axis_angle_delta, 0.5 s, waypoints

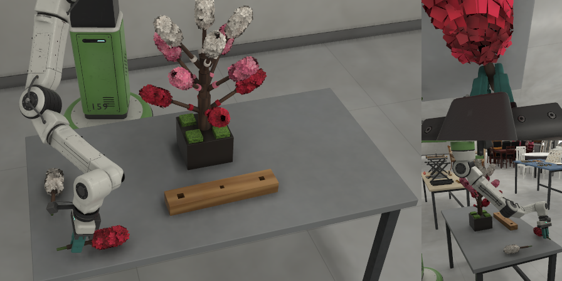R 892 68 743, 9 -30 -95, 95 30 0, 12. Base. Camera 1957 430 2005, -77 1 -63, 1 100 1

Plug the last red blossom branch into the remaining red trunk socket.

position: -2.4 1.6 4.2; rotation: 0.90 0.22 0.37 13.0; gripper: 0.7
